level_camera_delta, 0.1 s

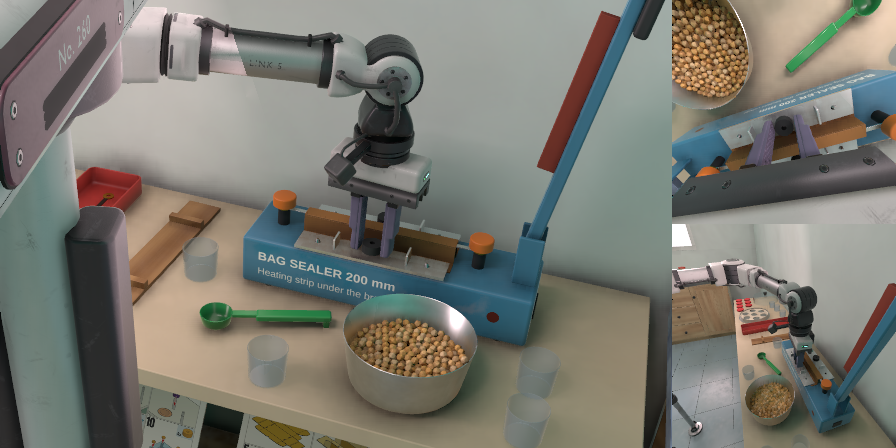R 85 615 969, 0 100 0, -92 0 40, 28. Base. Camera 710, 3 52 85, 100 -7 0

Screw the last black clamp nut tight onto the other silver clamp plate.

R500500500500444500500 B500500500
